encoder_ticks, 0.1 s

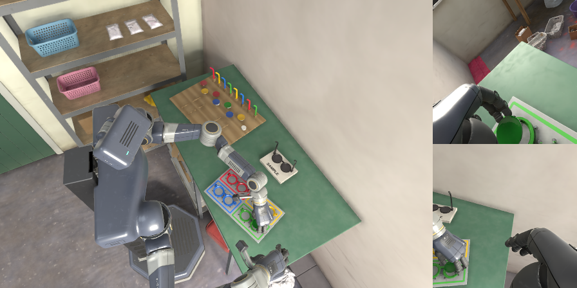R joints 89 86 -51 90 106 -89 10, 422 -396 308, 1 39 -92, 100 6 3, 96, tips 15 -12 123, 21 106 124, 4 106 125, -13 107 122, -28 104 102. L joints -14 79 -88 46 101 -52 -36, 494 -226 45, 0 0 -100, -4 100 0, 41, tips 15 -18 124, 24 -74 125, 6 -74 125, -10 -40 63, -21 -39 57. Torso joints 576. Base. Camera 214 -544 1274, 14 53 -83, 97 -26 0
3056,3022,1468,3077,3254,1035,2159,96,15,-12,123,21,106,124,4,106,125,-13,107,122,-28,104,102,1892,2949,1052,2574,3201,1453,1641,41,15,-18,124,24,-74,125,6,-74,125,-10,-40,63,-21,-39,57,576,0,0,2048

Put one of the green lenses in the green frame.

3056,3022,1468,3076,3254,1034,2158,96,15,-12,123,21,106,124,4,106,125,-13,107,122,-28,104,102,1893,2947,1051,2575,3199,1456,1642,27,15,-20,124,24,-72,125,6,-73,125,-10,-40,63,-21,-39,57,576,0,0,2048
